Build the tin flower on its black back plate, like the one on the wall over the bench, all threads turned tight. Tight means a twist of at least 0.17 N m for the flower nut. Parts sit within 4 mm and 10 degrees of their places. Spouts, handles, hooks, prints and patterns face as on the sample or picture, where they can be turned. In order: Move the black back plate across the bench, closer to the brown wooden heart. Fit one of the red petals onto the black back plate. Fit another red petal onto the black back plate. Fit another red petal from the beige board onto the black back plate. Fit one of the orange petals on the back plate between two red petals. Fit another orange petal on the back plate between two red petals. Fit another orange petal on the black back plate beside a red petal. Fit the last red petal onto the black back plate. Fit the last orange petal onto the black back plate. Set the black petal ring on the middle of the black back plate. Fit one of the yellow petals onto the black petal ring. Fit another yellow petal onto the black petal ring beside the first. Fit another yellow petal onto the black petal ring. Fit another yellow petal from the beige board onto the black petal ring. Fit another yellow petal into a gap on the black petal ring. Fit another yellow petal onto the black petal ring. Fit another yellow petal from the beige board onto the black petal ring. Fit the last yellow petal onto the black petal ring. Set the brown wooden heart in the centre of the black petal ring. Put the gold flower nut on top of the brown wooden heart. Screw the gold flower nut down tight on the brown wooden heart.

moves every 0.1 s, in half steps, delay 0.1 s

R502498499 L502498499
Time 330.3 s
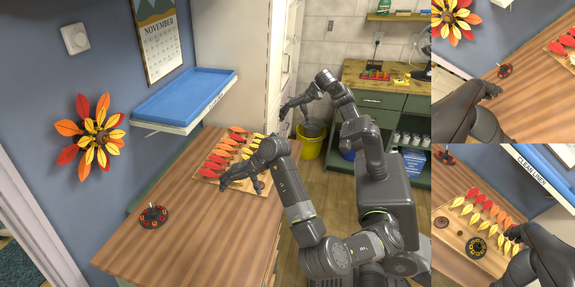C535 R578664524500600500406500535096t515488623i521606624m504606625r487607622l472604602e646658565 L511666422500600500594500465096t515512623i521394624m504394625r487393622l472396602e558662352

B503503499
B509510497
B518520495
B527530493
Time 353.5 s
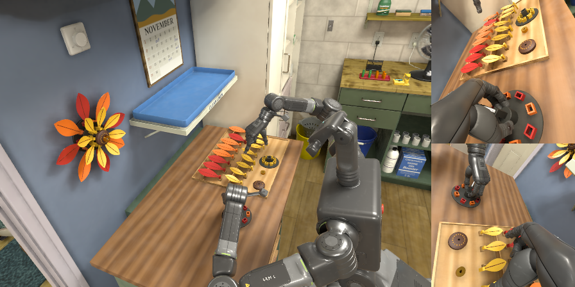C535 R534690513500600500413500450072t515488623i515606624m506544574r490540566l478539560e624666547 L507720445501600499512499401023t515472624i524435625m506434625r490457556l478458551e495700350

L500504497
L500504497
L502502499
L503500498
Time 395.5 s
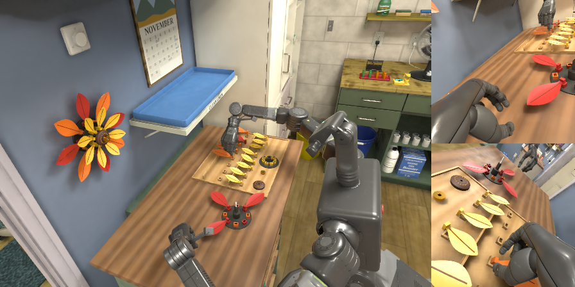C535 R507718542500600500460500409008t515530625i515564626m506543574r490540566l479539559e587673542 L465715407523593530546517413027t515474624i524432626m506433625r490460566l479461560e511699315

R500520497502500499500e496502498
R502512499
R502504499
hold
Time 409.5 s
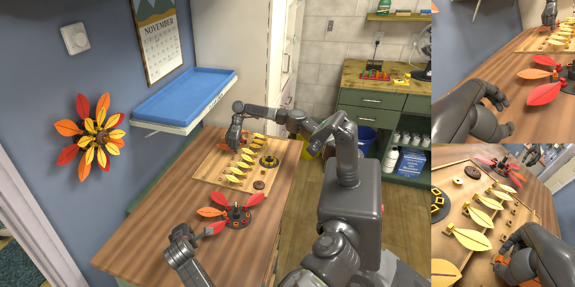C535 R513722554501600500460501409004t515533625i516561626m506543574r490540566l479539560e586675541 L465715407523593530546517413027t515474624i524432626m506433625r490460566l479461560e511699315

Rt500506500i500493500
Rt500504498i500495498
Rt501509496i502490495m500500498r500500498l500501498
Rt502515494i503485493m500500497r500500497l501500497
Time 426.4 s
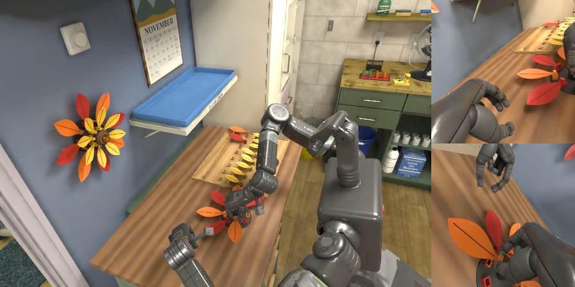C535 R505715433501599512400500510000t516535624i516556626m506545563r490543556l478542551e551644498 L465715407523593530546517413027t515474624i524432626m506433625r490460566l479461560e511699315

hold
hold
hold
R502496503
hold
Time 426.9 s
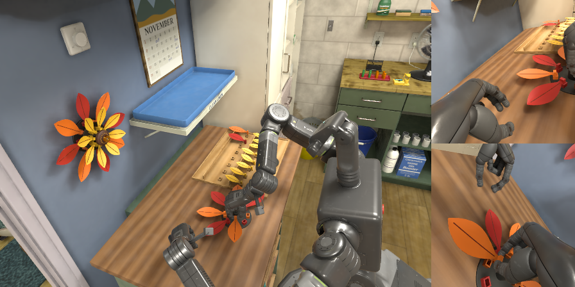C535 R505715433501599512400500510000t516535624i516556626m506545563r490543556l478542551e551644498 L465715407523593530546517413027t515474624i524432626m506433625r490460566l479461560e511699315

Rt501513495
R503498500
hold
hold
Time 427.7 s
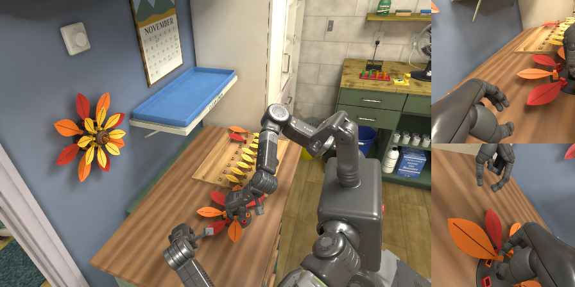C535 R505716433501599512400500510000t516535624i516557626m506545563r490543556l478542551e551645499 L465715407523593530546517413027t515474624i524432626m506433625r490460566l479461560e511699315

R504510502
R504508502
R503508500
R503508500
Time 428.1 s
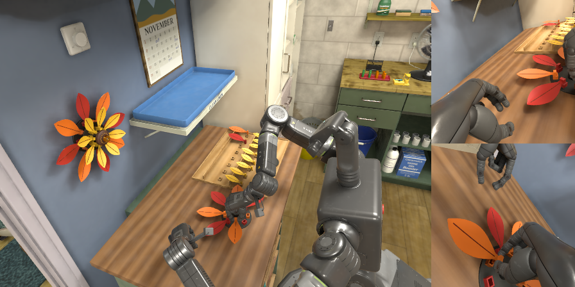C535 R505718433501599511401499511000t516535624i516557626m506545563r490543556l478542551e551646499 L465715407523593530546517413027t515474624i524432626m506433625r490460566l479461560e511699315

R503508500
R503506500
R503506500501500502500
R503508500t501512496i503485494
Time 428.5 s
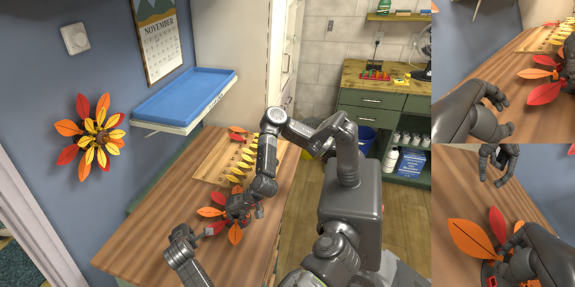C535 R505720433501599511401499511000t516536623i516557626m506545563r490543556l478542551e550647498 L465715407523593530546517413027t515474624i524432626m506433625r490460566l479461560e511699315

R503510500
R501508502
R503506500
R503504500
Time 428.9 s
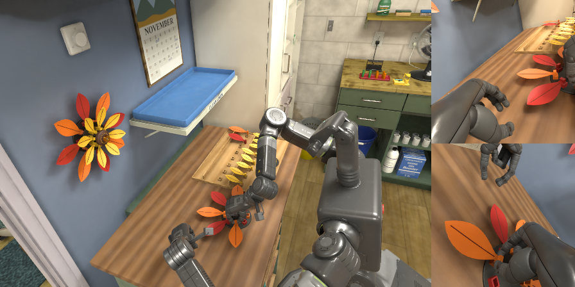C535 R505722433500599512401499511000t515535624i517556626m506545563r490543556l478542551e549649498 L465715407523593530546517413027t515474624i524432626m506433625r490460566l479461560e511699315

R503502500
hold
hold
hold
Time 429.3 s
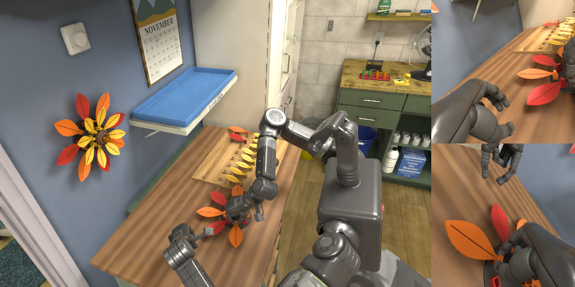C535 R505723433500599512401499511000t515535624i517556626m506545563r490543556l478542551e549649498 L465715407523593530546517413027t515474624i524432626m506433625r490460566l479461560e511699315

Rt501507498i501492497
Rt500499500i500499500
Ri500501500
Rt500499500i500501500
Rt500498500i500502500
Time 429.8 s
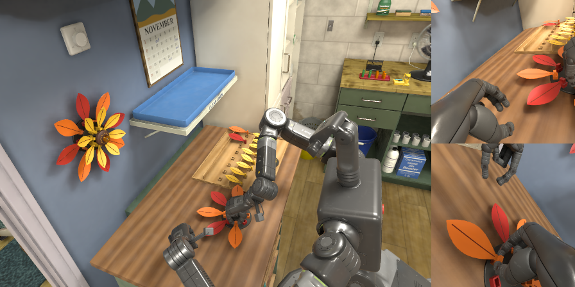C535 R505723433500599512401499511003t515533624i517558626m506545563r490543556l478542551e549649498 L465715407523593530546517413027t515474624i524432626m506433625r490460566l479461560e511699315

Rt500497500i500502500
Ri500502500
Rt500499500i499504500m500500502r500499502l500499501
Rm500500504r500498504l500499504
Rm500499504r500497505l500499503
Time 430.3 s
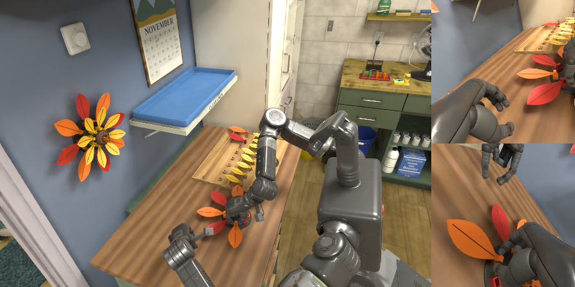C535 R505723433500599512401499511007t515531624i517561626m506545563r490543556l478541551e549649498 L465715407523593530546517413027t515474624i524432626m506433625r490460566l479461560e511699315

Rm500499507r500499506l501499505
Rm500500504l500500503
R503486500m500501504r500501503l500500503
R503470500m500500502r500500502
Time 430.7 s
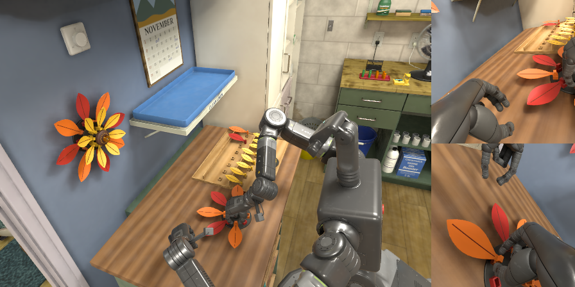C535 R505723433500599512401499511008t515531624i516564626m506543570r490541563l478540557e549649498 L465715407523593530546517413027t515474624i524432626m506433625r490460566l479461560e511699315

R502446506500504500500t500499500i499500499m500500502r500500502e516468501
R502424513500514500500m500500502l501500501e522456503
R505412534502526499500t500499501m500500502r500499501e528452504
R510410563502540499500e539450518
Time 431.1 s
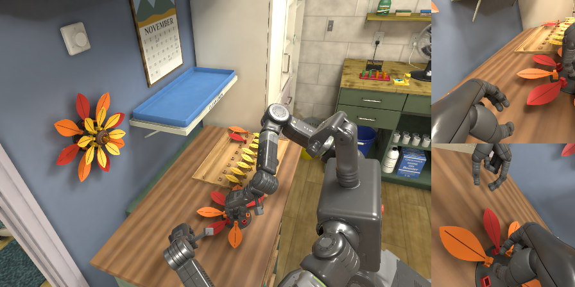C535 R505713434501599512401499515008t515530624i515563625m506544573r490541565l478540558e552643498 L465716407523593530546517413027t515474624i524432626m506433625r490460566l479461560e511699315

R517426592503550498500l500499501
R518452614503554498500
R517480622503554498500
R518498627503554498500
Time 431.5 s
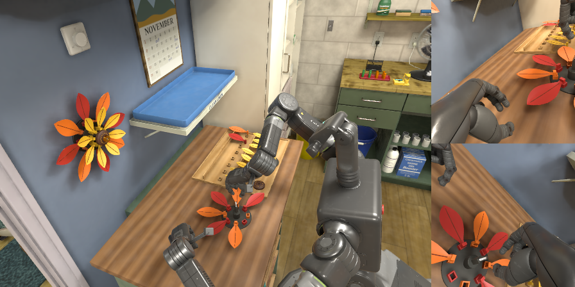C535 R508698451506599512411499546009t515530625i515563625m506544574r490540566l478539559e561635505 L465715407523593530546517413027t515474624i524432626m506433625r490460566l479461560e511699315

R521508627503554498500e538502547
R522512629503554498500
R519512626503554498500
R519514628502554496500
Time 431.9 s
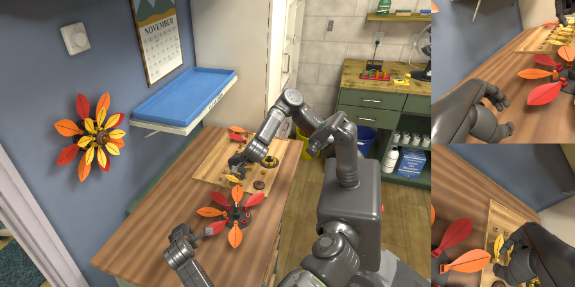C535 R512699478512599510435500576009t515530625i515564625m506544574r490540566l478539560e569636516 L465715407523593530546517413027t515474624i524432626m506433625r490460566l479461560e511699315

R519514628502554496500e530520540
R521514627503554498500e530520537
R519514626503554498500e527520532
R521514627502554496500e524522529
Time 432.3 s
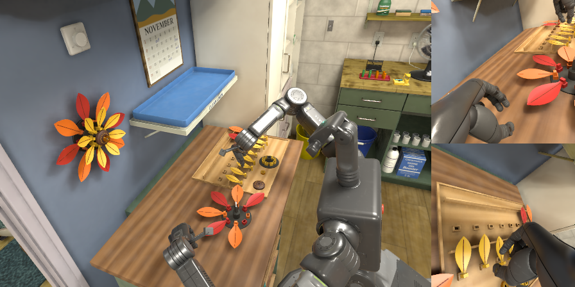C535 R515703504517598505469500595009t515530625i515564625m506544574r490540566l478539560e576640525 L465715407523593530546517413027t515474624i524432626m506433625r490460566l479461560e511699315

R519512628502552496500e519524526
R519514626500552497500e514526522
R520514630500554497500e509526518
R522514629500554497500e500526513
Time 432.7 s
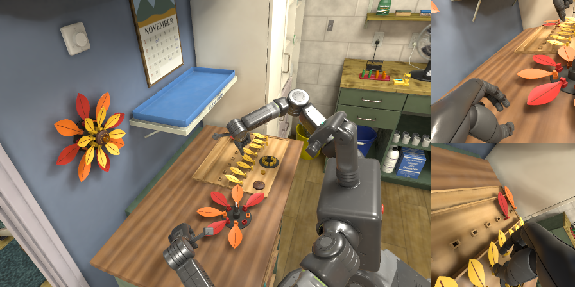C535 R519706530521598498508500600009t515530625i515564625m506544574r490540566l478539560e581645531 L465715407523593530546517413027t515474624i524432626m506433625r490460566l479461560e511699315

R521512627500552497500
R521516624500552497500
R519518618500546497500
R518520607500536497500
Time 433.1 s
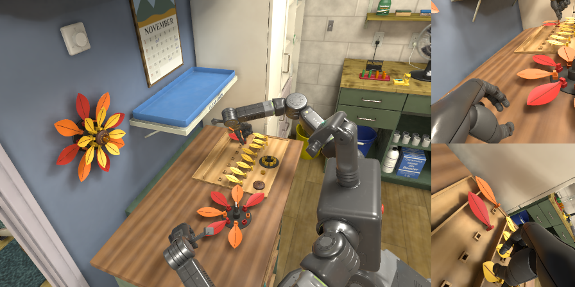C535 R523709557521597489545501589009t515530625i515564625m506544574r490540566l478539560e580652534 L465715407523593530546517413027t515474624i524432626m506433625r490460566l479461560e511699315

R514522582502524499500
R508526551
R504520525501502502500
R502508509
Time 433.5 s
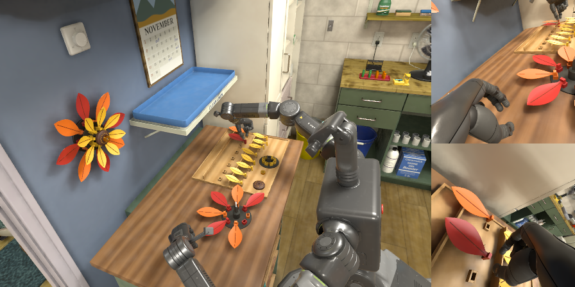C535 R526714574520597484562500579009t515530625i515564625m506544574r490540566l478539560e575659533 L465715408523593530546517413027t515474624i524432626m506433625r490460566l479461560e511699315

hold
hold
hold
hold
R500498497
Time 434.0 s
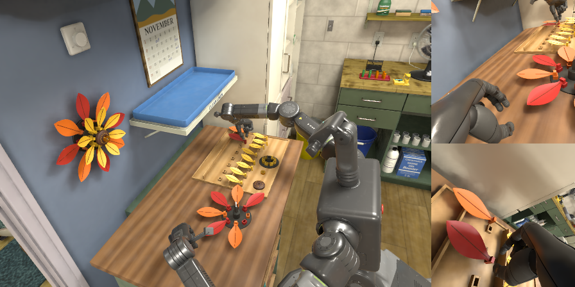C535 R526716576519597485562500579009t515530625i515564625m506544574r490540566l478539560e575660533 L465715407523593530546517413027t515474624i524432626m506433625r490460566l479461560e511699315

hold
hold
hold
R502508499
R504516499500502500500
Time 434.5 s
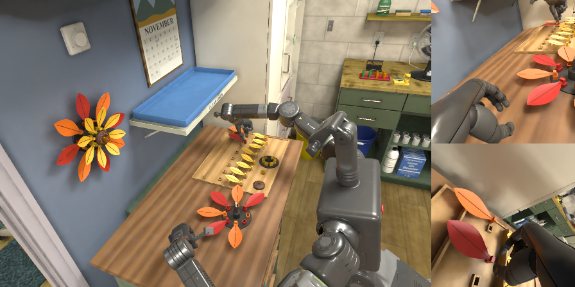C535 R526716575519597485561500579009t515530625i515564625m506544574r490540566l478539560e575660533 L465715407523593530546517413027t515474624i524432626m506433625r490460566l479461560e511699315

R504524499e493508498
R504524499
R502518499500500500500
R503512500
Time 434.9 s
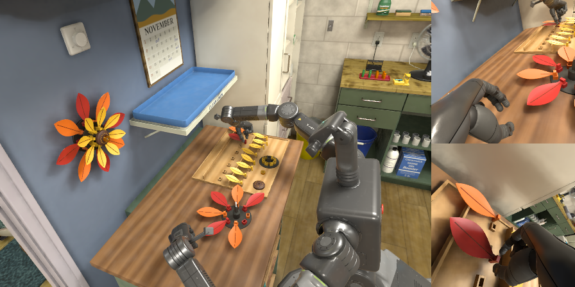C535 R526720575519597485562500578009t515530625i515564625m506544574r490540566l478539560e574662533 L465715407523593530546517413027t515474624i524432626m506433625r490460566l479461560e511699315

R503504500
R502500499
hold
R502498499t500504499i500498500
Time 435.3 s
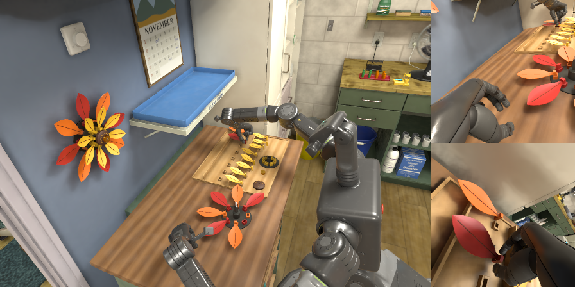C535 R526722575519597484562500578009t515530625i515564625m506544574r490540566l478539560e574663533 L465715407523593530546517413027t515474624i524432626m506433625r490460566l479461560e511699315

Rt500506500i500496501
hold
Rt500504500i501495500
Rt500505500i501493500
